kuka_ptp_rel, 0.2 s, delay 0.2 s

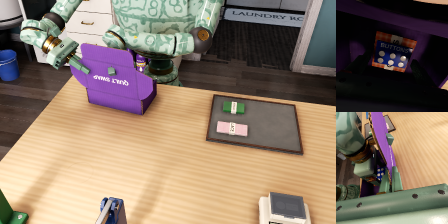R joints 34 35 -20 97 122 -95 -24, 483 -147 1033, 9 86 -51, 99 -14 -6, 2. L joints 58 -1 -71 81 94 -125 107, 419 -57 916, 1 1 -100, -15 -99 -1, 92. Torso joints 388. Base. Camera 1326 295 1588, -76 -15 -63, -20 98 1

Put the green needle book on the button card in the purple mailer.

R: PTP_REL {A1 0.02, A2 0.04, A3 0.02, A4 0.05, A5 0.04, A6 -0.01, A7 0.05}
R: GRIP(0.1)
L: PTP_REL {A1 2.22, A2 5.36, A3 0.76, A4 6.42, A5 6.36, A6 -3.29, A7 3.52}
